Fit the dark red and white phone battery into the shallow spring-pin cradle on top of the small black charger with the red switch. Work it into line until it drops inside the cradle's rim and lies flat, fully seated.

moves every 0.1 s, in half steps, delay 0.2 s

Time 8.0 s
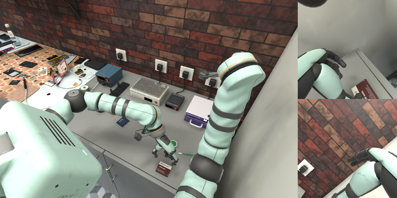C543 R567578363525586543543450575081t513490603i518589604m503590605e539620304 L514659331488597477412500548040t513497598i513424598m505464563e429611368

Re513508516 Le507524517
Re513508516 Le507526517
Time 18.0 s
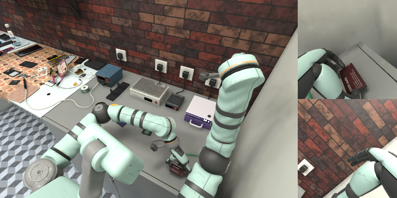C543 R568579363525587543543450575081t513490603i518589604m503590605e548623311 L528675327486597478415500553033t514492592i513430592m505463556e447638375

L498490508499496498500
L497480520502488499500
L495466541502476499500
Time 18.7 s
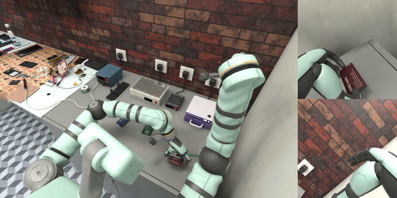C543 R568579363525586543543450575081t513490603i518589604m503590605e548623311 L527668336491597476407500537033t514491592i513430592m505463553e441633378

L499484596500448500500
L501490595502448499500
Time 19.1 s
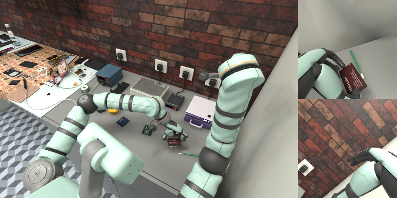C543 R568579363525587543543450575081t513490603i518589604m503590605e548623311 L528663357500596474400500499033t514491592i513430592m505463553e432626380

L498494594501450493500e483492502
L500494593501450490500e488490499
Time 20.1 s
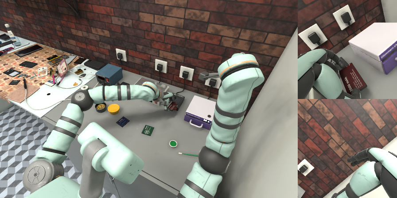C543 R567579363525587543543450575081t513490603i518589604m503590605e548623311 L532662411535593490439514422033t514491592i513430592m505463553e429623380

L527510554503492496500
L522510541
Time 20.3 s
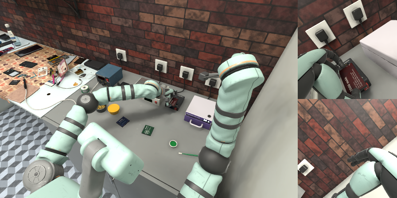C543 R567579363525587543543450575081t513490603i518589604m503590605e548623311 L535663420537593495446517418033t514491592i513430592m505463553e434627379

L515508528502498499500
L510506515502498499500
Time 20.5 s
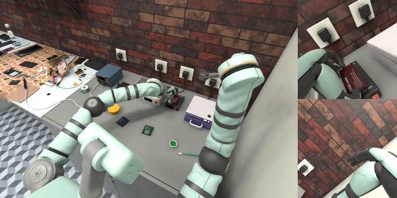C543 R568579363525587543543450575081t513490603i518589604m503590605e548623311 L538665427539592496449518416033t514491592i513430592m505463553e440631378

L504504507
L500500500
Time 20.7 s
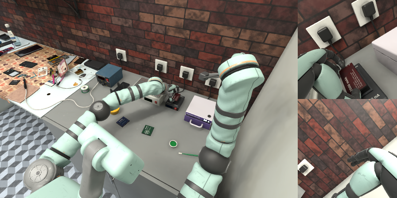C543 R568579363525587543543450575081t513490603i518589604m503590605e548623311 L540666431539592496450518416033t514491592i513430592m505463553e446635375

hold
hold
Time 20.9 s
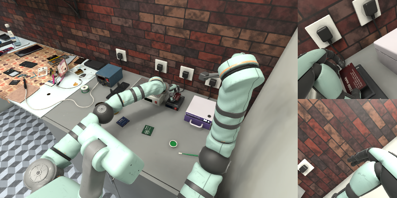C543 R568579363525587543543450575081t513490603i518589604m503590605e548623311 L541666433539592497450518415033t514491592i513430592m505463553e449637373

hold
hold
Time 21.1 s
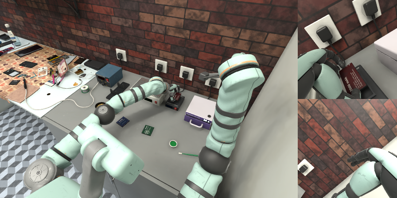C543 R568579363525587543543450575081t513490603i518589604m503590605e548623311 L541667433539592497450519415033t514491592i513430592m505463553e450637373

L494502494t499489498i501511498m500500499
L493506492498500501500
L492506493496500502500
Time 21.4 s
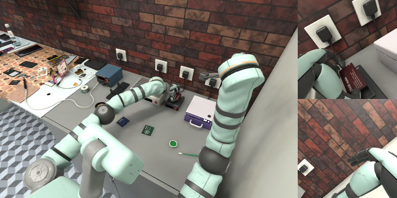C543 R568579363525587543543450575081t513490603i518589604m503590605e548623311 L541667433539592497450519415033t514491592i513430592m505463553e450637373

L492506493496500500500
L493502492
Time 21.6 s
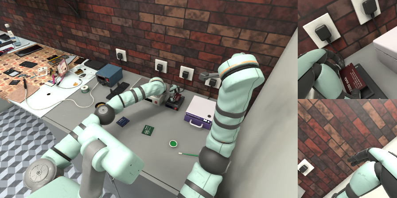C543 R568579363525587543543450575081t513490603i518589604m503590605e548623311 L541668433539592496450517415033t513491592i513430592m505463553e450638373

hold
hold
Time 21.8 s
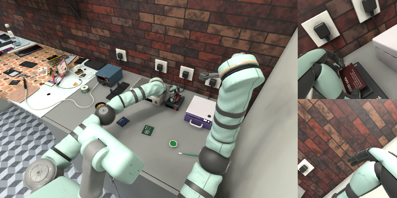C543 R568579363525587543543450575081t513490603i518589604m503590605e548623311 L541669432539592495450516415033t513491592i513430592m505463553e450638373

hold
L493500492500498500500
L493502492498498501500
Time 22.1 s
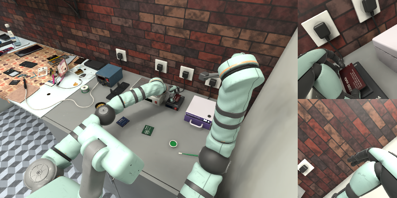C543 R568579363525587543543450575081t513490603i518589604m503590605e548623311 L541669432539592495450516415033t513491592i513430592m505463553e450638373

L494500494
L493500492498500501500
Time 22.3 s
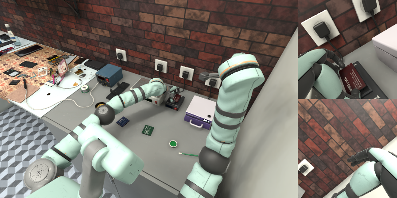C543 R568579363525587543543450575081t513490603i518589604m503590605e548623311 L541669432538592495451516415033t513491592i513430592m505463553e450638373

L492500493497500504500
L492498493501500506500
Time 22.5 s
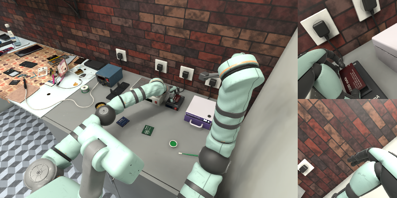C543 R568579363525587543543450575081t513490603i518589604m503590605e548623311 L541670432538592494451515414033t513491592i513430592m505463553e450638373

L493498492504500507500
L494500494504500507500
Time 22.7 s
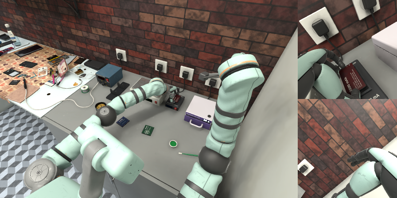C543 R568579363525587543543450575081t513490603i518589604m503590605e548623311 L541670432536593493450513414033t513491592i513430592m505463553e451639372

L494500494504500507500
L493500492504500507500e534512470
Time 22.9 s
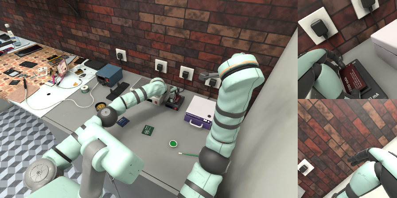C543 R568579363525587543543450575081t513490603i518589604m503590605e548623311 L541670432534594495450513415033t513491592i513430592m505463553e453639371

L493500490
L493498490
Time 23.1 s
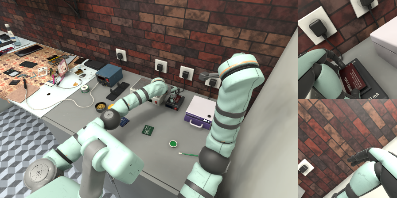C543 R568579363525587543543450575081t513490603i518589604m503590605e548623311 L541671432531595495449513415033t513491592i513430592m505463553e456640368

hold
hold
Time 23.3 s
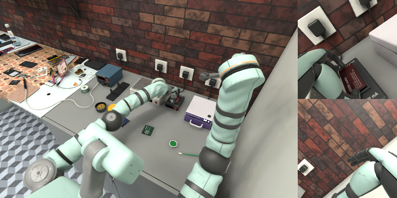C543 R568579363525587543543450575081t513490603i518589604m503590605e548623311 L541671432530595496449512415033t513491592i513429592m505463553e459640366

hold
hold
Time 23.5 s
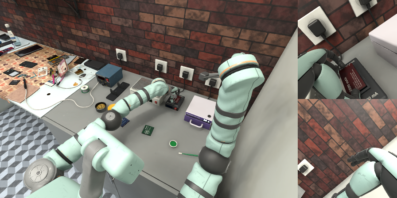C543 R568579363525587543543450575081t513490603i518589604m503590605e548623311 L541671432530595496449513415033t513491592i513429592m505463553e458640367

hold
Lt500495499i500506499
Lt499500500i500501500
L491496491t500501501i500499501
Lt500502502i500498502
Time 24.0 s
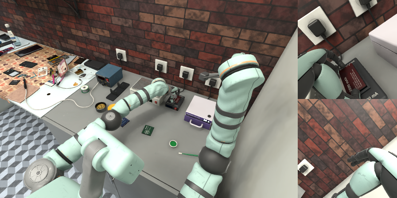C543 R568579363525587543543450575081t513490603i518589604m503590605e548623311 L541671432530595496449513415033t513491592i512429592m505463553e458640367

Lt501503503i500497503
Li500498503
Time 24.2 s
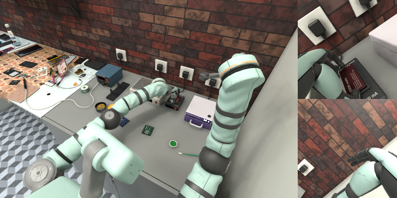C543 R568579363525587543543450575081t513490603i518589604m503590605e548623311 L541671432530595496449513415033t513492593i513429593m505463553e457639368

L492500493t500504503
hold
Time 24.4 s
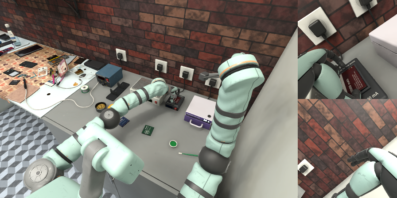C543 R567579363525587543543450575081t513490603i518589604m503590605e548623311 L541670432530595496449513415035t514492594i512427595m505463553e456639368

Lt499505502
L494502494t498505501
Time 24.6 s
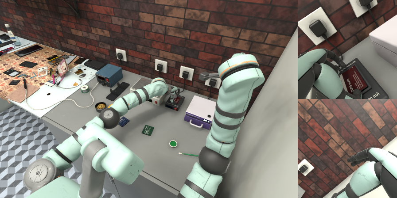C543 R568579363525586543543450575081t513490603i518589604m503590605e548623311 L540670432530595496449513415035t514492595i512426596m505463553e456638368

Lt498506501
L496500493
